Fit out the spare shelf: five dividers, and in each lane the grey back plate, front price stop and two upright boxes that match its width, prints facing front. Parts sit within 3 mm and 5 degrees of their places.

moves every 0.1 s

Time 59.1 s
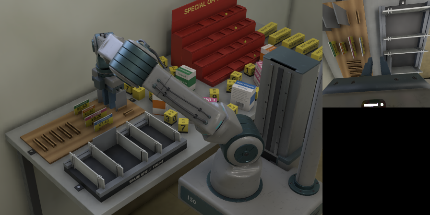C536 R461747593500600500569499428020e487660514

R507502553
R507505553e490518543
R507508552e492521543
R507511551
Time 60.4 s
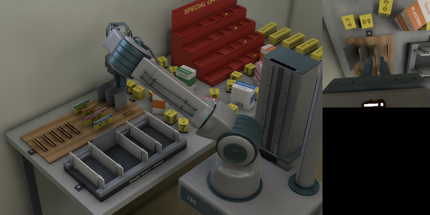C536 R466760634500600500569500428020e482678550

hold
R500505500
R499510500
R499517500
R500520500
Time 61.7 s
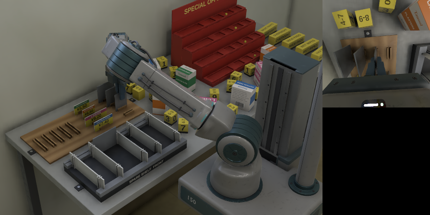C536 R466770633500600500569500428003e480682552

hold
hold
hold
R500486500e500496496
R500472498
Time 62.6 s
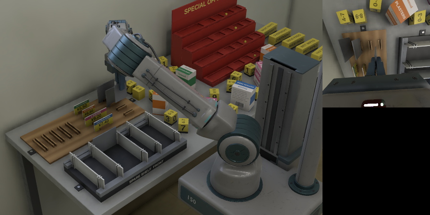C536 R468752623500600500569500428003e483671542

R506472450e509470452
R506475448
R507479446
R507483446
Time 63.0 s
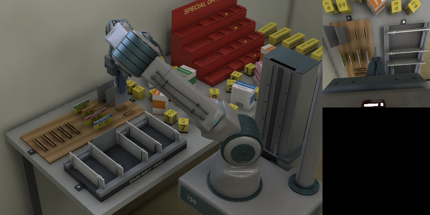C536 R470742602500600500569500428003e488658522

R506490447
R505497452
R504508465e509495472
R503518479e500502485
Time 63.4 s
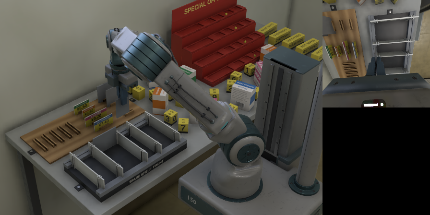C536 R472743585500600500569500428003e495652507

R501525491e493507496
R500526497e491508503
R501518500
R500507501
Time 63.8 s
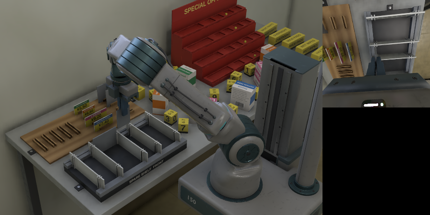C536 R473751583500600500569500428003e492655506

hold
hold
hold
R500501500
R499503500
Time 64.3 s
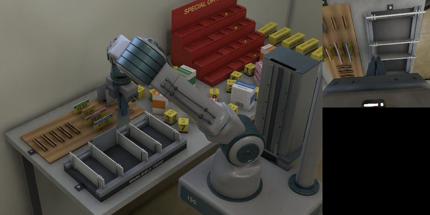C536 R472751583500600500569500428003e492655507

R499506500
R500508500
R501513500
R501517500
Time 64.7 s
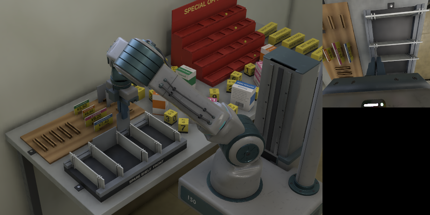C536 R472756583500600500569500428003e491656507

R500522500
R500523500
R500520500
R500515500
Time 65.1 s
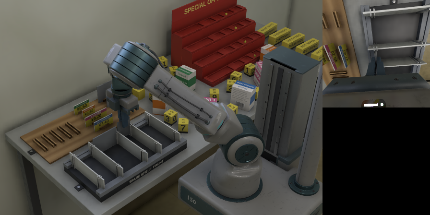C536 R472764583500600500569500428003e487659510

R500510500
R500506500
hold
hold
hold
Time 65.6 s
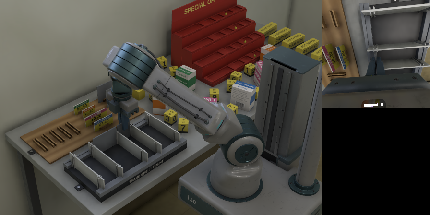C536 R472766583500600500569500428003e486660510

R500500500500500500517
hold
hold
hold
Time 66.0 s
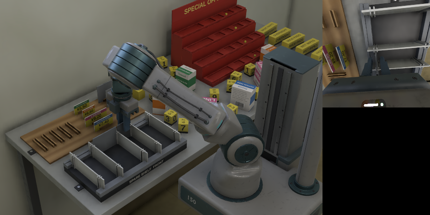C536 R472766583500600500569500428020e486660510

hold
hold
R500485500
R500471501e510489492
R499464505e511488494
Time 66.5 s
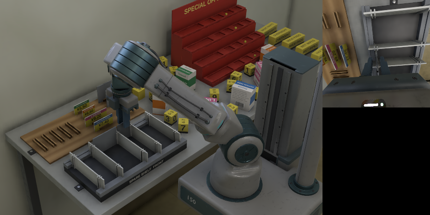C536 R472761584500600500569500428020e489658509

R497468512e507493501
R493473527e499500516
R491479541e492507529
R489487551e487514539
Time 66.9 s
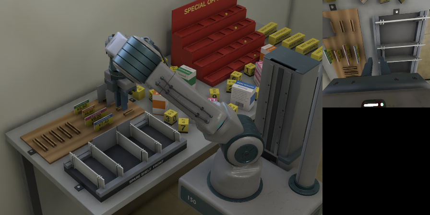C536 R470749593500600500569500428020e489657514

R488493555
R488498556
R487502555
R487506555
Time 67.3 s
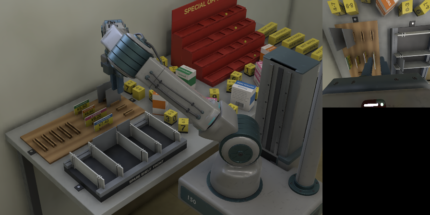C536 R465748615501600499569499428020e484666533

R487510554
R488516552
R489522547
R492525533e498531532
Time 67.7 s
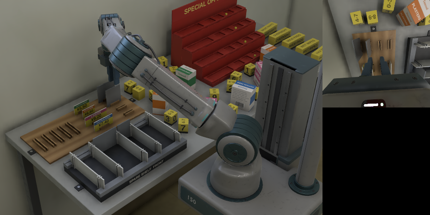C536 R460754636501600499569499428020e483679553

R495524519
R497515507
hold
hold
